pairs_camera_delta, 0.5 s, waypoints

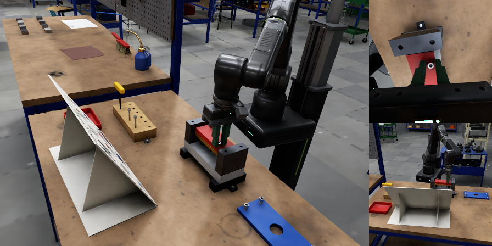R 104 55 873, -6 86 51, -90 18 -40, 19. Base. Camera 624, 6 -86 -51

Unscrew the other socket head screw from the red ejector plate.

position x=+0 y=+0 z=+1 rotation rx=-4.2 ry=+59.2 rz=+35.3 | base forward=+0 left=+0 turn_left=+0.0
